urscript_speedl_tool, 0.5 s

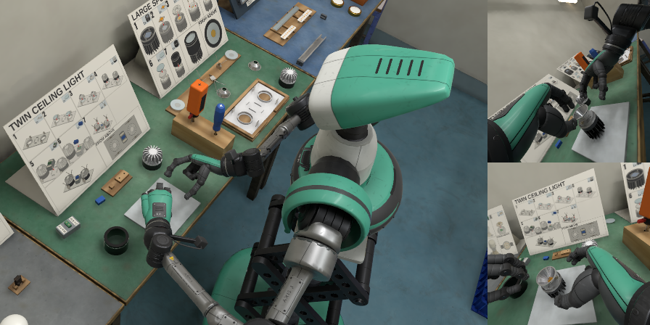R 52 1294 956, -63 59 -51, -64 -1 77, 75, tips 15 1 124, 23 91 125, 7 92 125, -10 40 66, -21 39 60. L 8 1263 865, -9 80 59, 6 59 -80, 20, tips 15 -30 124, 24 -64 125, 7 -64 125, -10 -40 66, -21 -39 59. Base. Camera 1384, 14 77 63, 98 -18 0

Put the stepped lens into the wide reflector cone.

speedl(in_tool([0.080, 0.135, -0.112, 0.10, -0.67, -0.42]), a=5) # right
rq_move(84) # right
set_thumb([0.000, 0.008, 0.000]) # right
set_index([0.000, -0.005, 0.000]) # right
set_middle([0.000, -0.004, 0.000]) # right
set_ring([0.000, 0.000, -0.003]) # right
set_little([-0.001, 0.000, -0.003]) # right
speedl(in_tool([-0.005, 0.033, 0.003, 0.20, 0.09, -1.03]), a=5) # left
rq_move(48) # left
set_thumb([0.000, 0.050, 0.000]) # left
set_index([0.000, -0.049, 0.000]) # left
set_middle([0.000, -0.050, 0.000]) # left
set_ring([0.000, 0.000, 0.000]) # left
set_little([0.000, 0.000, 0.000]) # left
set_base([0.000, 0.000, 0.000])
